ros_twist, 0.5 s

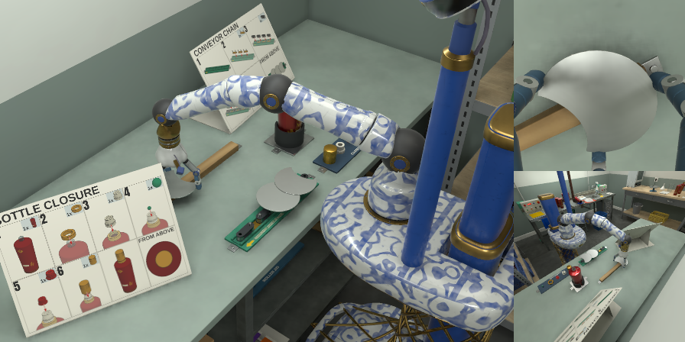R 660 187 40, -1 0 -100, 88 48 -1, 118, tips 0 -70 148, 57 32 147, -57 32 147. Base. Camera -360 1182 1253, 45 -62 -64, -81 -59 0

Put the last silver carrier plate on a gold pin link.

twist: {linear: {x: -0.128, y: -0.018, z: 0.073}, angular: {x: 0.00, y: 0.00, z: 0.00}}
gripper: {position: 0.103}
thumb: {thumb_x: 0.000, thumb_y: 0.000, thumb_z: 0.000}
index: {index_x: 0.000, index_y: 0.000, index_z: 0.000}
middle: {middle_x: -0.001, middle_y: 0.002, middle_z: -0.001}
cmd_vel: {linear: {x: 0.000, y: 0.000}, angular: {z: 0.000}}
